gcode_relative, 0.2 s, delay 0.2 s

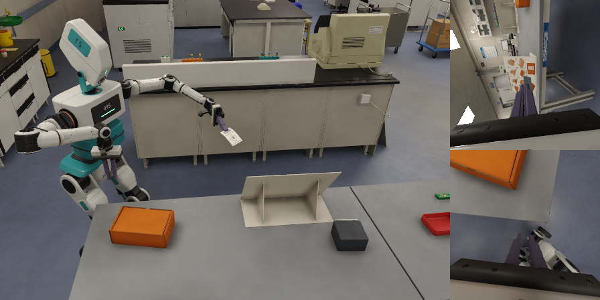R 310 -212 142, 0 0 -100, -87 -49 0, 19. L 644 374 183, 73 -65 -19, -14 13 -98, 0. Base. Camera 1357 -1165 1164, -35 76 -55, 90 43 1

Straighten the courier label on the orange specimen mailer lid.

T2 G91 G1 X0.0 Y0.5 Z0.1 A0.0 B0.0 C0.0 S0.0
M100 (base) 6.7 -0.5 -3.6
